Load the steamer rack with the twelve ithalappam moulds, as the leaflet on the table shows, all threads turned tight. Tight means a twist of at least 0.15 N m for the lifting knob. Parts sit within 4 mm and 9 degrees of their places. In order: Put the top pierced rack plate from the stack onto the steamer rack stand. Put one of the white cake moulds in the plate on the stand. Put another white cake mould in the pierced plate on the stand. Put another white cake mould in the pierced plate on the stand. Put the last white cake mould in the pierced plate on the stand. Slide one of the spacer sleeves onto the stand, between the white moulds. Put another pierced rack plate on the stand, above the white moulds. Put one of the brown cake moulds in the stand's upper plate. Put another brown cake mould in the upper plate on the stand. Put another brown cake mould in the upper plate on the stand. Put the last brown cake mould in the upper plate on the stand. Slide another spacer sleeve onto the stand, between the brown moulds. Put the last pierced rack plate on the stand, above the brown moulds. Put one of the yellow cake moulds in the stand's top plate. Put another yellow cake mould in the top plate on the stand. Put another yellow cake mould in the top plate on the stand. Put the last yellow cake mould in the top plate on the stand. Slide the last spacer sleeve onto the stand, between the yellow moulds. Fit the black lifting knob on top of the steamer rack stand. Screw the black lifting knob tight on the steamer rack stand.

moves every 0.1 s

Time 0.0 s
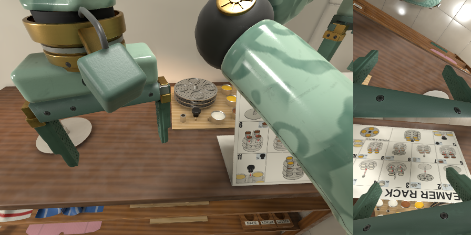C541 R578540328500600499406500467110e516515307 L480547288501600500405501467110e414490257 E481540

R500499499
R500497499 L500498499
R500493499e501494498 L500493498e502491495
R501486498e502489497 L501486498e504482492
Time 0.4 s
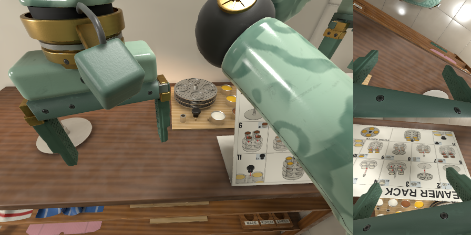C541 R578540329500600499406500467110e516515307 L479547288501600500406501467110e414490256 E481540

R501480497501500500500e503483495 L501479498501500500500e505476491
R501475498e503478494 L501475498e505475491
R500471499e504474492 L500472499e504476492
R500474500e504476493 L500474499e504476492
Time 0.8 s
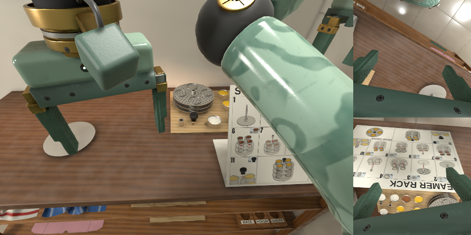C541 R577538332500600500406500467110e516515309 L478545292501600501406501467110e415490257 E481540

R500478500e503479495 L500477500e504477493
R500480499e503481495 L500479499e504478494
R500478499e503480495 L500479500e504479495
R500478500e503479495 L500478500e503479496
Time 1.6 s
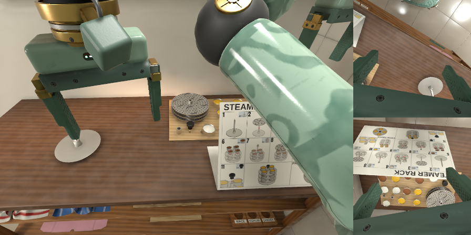C541 R575538339500600500406500467110e516516311 L476546298501600501406501467110e415490259 E481540

R500480500e503480496 L500479500e503480497
R500481500e502481497 L500480500e502480497
R500479500e503480497 L500479500e502479497
R500480500e502481497 L500480500e502480498
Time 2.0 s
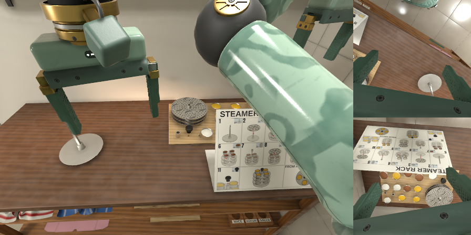C541 R574539342500600500406500467110e516517312 L475546301501600501406501467110e415490260 E481540

R500484500e501485498 L500485500e502482500
R500491500 L500492500499500500500e501488500
R500497501499500500500
L499499501
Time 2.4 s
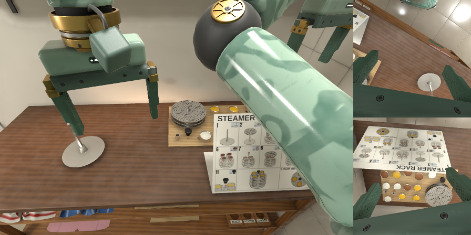C541 R573541344500600499406500467110e516518313 L475549303501600500406501467110e415490261 E481540

hold
L500498499
hold
L498501499
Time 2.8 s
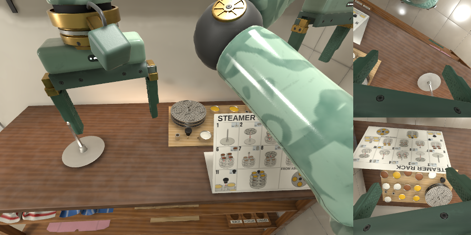C541 R573541343500600499406500467110e516518313 L474548303501600500406501467110e415490261 E481540

L484510499498499504500
L457526496494499511500
L428541488490498518500
L409550476485498521500
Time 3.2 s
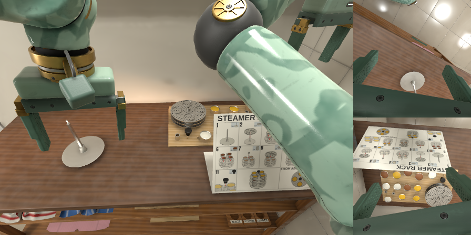C541 R573541343500600499406500467110e516518313 L453561299483598490408480466110e409493260 E481540

R499499499 L406549464481499521500
L419541459481500518500
L444527466485501513500
L472512480491501507500
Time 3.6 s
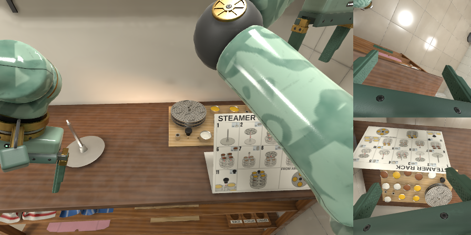C541 R573541343500600499406500467110e517518313 L424577285463587468415454474110e398498257 E481540

hold
hold
hold
L500500499
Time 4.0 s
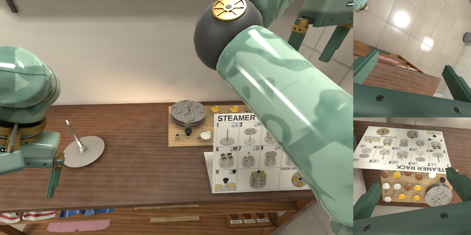C541 R573541343500600499406500467110e516518313 L423577285462586467415453475110e398499257 E481540

B501500503
B504501511
B508502522
B512503534
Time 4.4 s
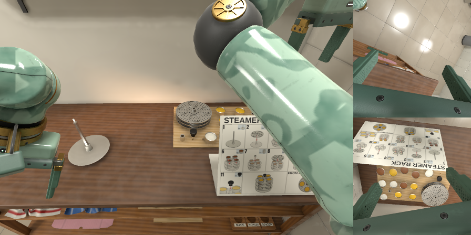C540 R573541343500600499406500467110e517518312 L423577285462586467416453475110e398499258 E481540

B515505545
B518506555
B521507563
B524508569
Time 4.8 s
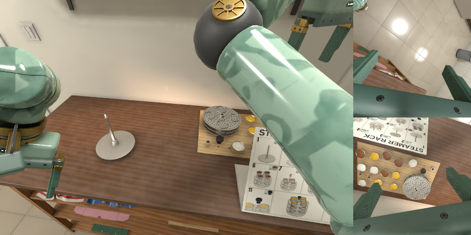C541 R573541343500600499406500467110e516518313 L423577285462586467416453475110e397499257 E481540

B525508574
B526508577
B526509578
B526509576
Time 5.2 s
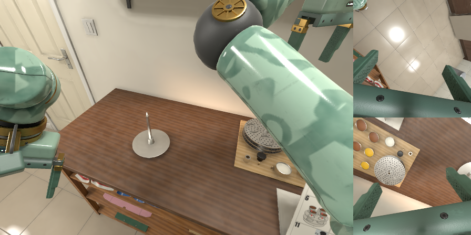C541 R573541343500600499406500467110e520518311 L423577285462586467416453475110e399499259 E481540

B525508572
B523507567
B520506560
B517505551
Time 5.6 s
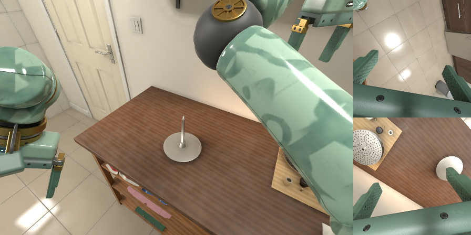C541 R573541343500600499406500467110e519518311 L423577285462586467415453475110e399499258 E481540

B514504541
B511503530
B506502517
hold
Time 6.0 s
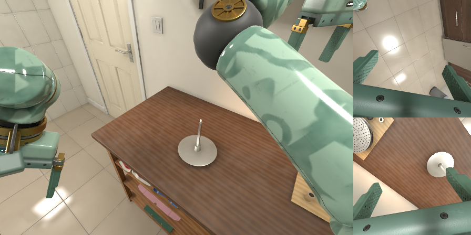C541 R573541343500600499406500467110e517518312 L423577284462586467415453475110e398499257 E481540

hold
hold
hold
hold
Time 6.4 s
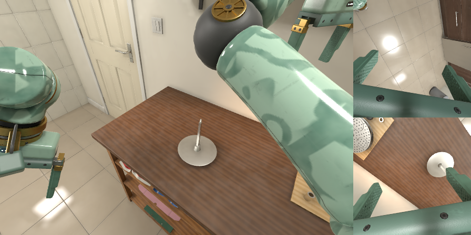C541 R573541343500600499406500467110e516518313 L423577285462586467416453475110e398499257 E481540

hold
hold
hold
R501499500
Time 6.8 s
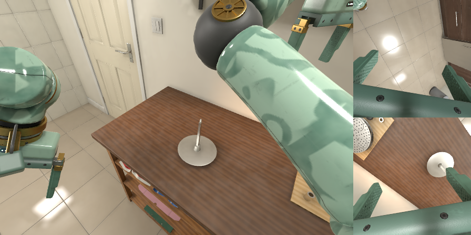C541 R573541343500600499406500467110e516518313 L423577285462586467416453475110e398499257 E481540

R503498500500500499500
R507497499500499497500
R512495498500498495500
R517492497500498493500
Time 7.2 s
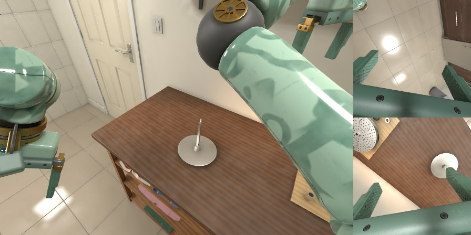C541 R577539343505600499406504465110e518518314 L423577285462586467416453475110e398499257 E481540

R521490496499498491500e509508508
R524488496499497489500e511511510
R526486495498496487500e513512511
R529482493496496485500e514513511
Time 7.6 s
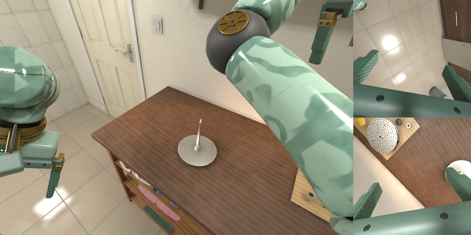C541 R586535342519598498409517461110e522522317 L423577285462586467415453475110e398498257 E481540

R530479491494496483500e517514512
R530475489493495482500e518517512
R529472488490495480500e521520512
R527467488487495477500e522521512
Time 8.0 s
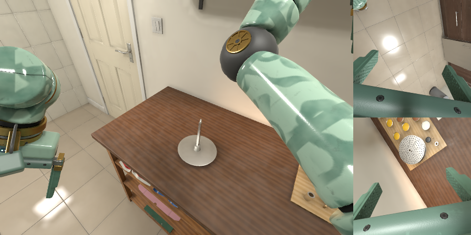C541 R600523337548587488421537451110e530528322 L423577285462586467415453475110e398499257 E481540

R523464488484495476500e524524511
R518461488481495475500e525524510
R511458489477496474500e528525509
R503458492473498473500e530528508
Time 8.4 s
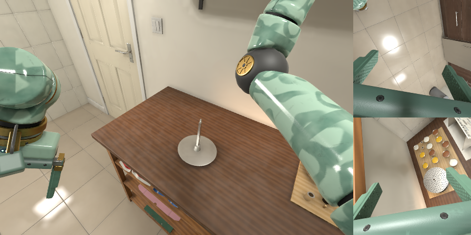C541 R606506333576558471440545433110e540537327 L423577285462586467415453475110e398499257 E481540

R494457497469500472500e531528506
R484459503465502472500e532531503
R474463510462505472500e534530501
R464469515460509471500e537531498
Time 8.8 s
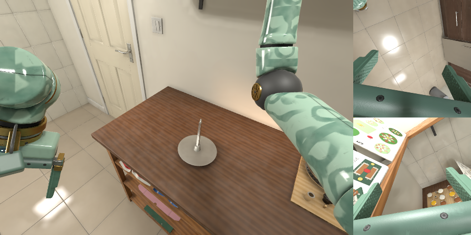C541 R598489335587504451452527417110e553549328 L423577285462586467415453475110e398499257 E481540

R454475517459515470500e539530495
R443482516461522468500e541527492
R430491513466529464500e544523490
R414505509473536459500e547519486
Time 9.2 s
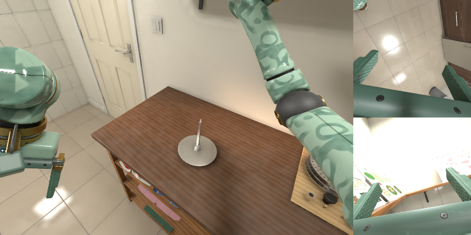C541 R576483341561446442437510423110e569560325 L423577285462586467415453475110e398499257 E481540

R402525506481541454500e549513484
R395553505489542449500e550508480
R397587505497541444500e550504477
R407622500506537438500e549499475
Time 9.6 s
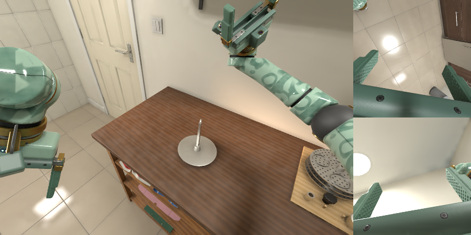C541 R529510344463425445427560467110e589565318 L423577285462586467415453475110e398499257 E481540

R427646492514529435500e544494476
R453646483520518438500e534491480
R476628481522510445500
R490606485523505452500
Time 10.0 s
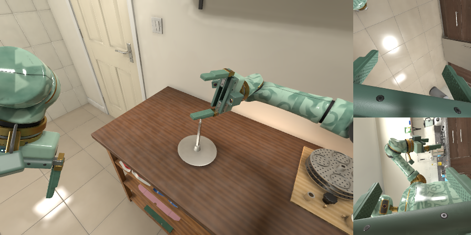C541 R511566338413495450493600502110e603562309 L423577285462586467416453475110e398499257 E481540

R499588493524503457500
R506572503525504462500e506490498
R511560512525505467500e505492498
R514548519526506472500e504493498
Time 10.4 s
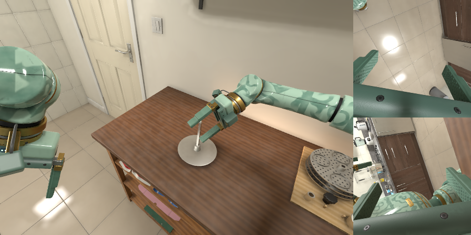C541 R513596340423553465543584534110e606558308 L423577285462586467416453475110e398498257 E481540

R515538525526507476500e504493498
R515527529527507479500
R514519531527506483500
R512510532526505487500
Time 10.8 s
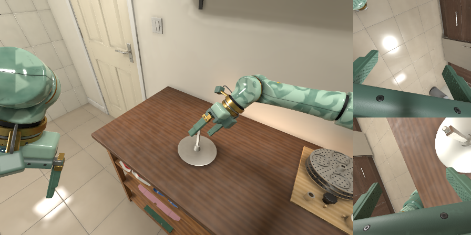C541 R519607352440580498566551555110e608556307 L423577285462586467416453475110e398499257 E481540

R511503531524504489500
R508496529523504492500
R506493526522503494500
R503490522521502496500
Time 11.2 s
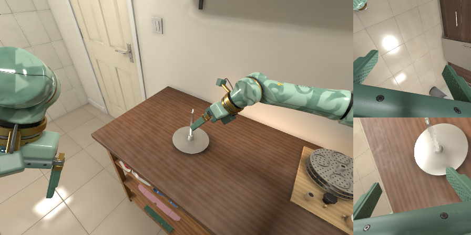C541 R522606363448582524573527563110e609554307 L423577285462586467416453475110e398499257 E481540

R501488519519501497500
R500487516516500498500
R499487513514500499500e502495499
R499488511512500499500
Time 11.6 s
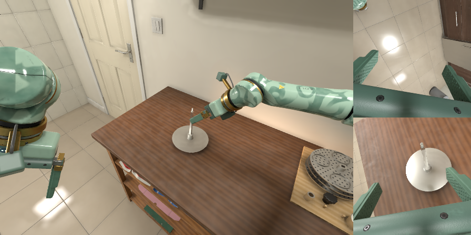C541 R522600371451574545574507567110e609553306 L423577285462586467416453475110e398499257 E481540

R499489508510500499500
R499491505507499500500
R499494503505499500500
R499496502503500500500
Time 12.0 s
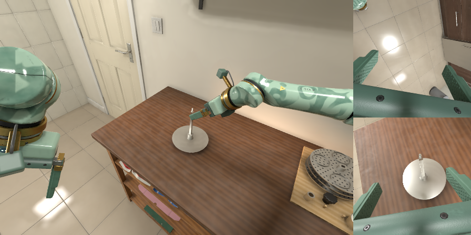C541 R522597373451570552573500568110e610552306 L423577285462586467416453475110e398499257 E481540

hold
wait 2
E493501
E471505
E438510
